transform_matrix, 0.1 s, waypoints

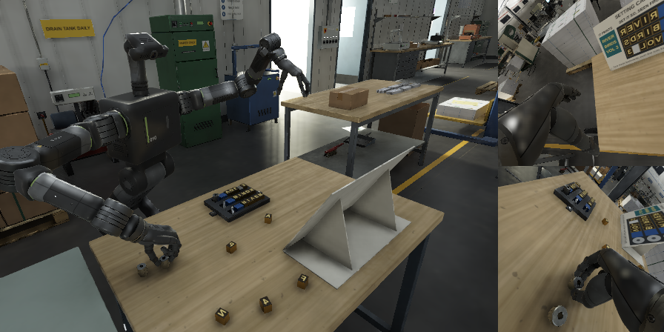R 448 -405 32, 0 0 -100, 38 93 0, 20, tips 15 26 125, 24 62 125, 6 60 126, -10 40 66, -21 39 59. L 540 338 357, 0 0 -100, -100 1 0, 96, tips 15 12 123, 21 -106 124, 4 -106 125, -13 -107 122, -28 -104 102. Base. Camera 980 -852 612, -44 79 -42, 88 47 -4
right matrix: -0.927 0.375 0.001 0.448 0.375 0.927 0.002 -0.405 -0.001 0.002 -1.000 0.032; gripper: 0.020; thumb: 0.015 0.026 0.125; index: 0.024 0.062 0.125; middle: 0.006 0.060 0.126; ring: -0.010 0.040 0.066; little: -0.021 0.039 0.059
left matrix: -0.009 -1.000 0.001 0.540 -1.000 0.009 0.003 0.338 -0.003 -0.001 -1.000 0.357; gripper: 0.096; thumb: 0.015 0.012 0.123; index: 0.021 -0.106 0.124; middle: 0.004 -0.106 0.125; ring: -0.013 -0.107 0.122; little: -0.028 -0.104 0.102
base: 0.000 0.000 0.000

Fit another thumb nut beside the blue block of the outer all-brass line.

right matrix: -0.921 0.389 -0.002 0.448 0.389 0.921 -0.005 -0.405 0.000 -0.005 -1.000 0.032; gripper: 0.004; thumb: 0.015 0.036 0.123; index: 0.023 0.057 0.124; middle: 0.006 0.060 0.124; ring: -0.010 0.040 0.063; little: -0.020 0.039 0.056
left matrix: 0.001 -1.000 -0.002 0.540 -1.000 -0.001 0.000 0.338 0.000 0.002 -1.000 0.357
base: 0.001 0.000 0.000
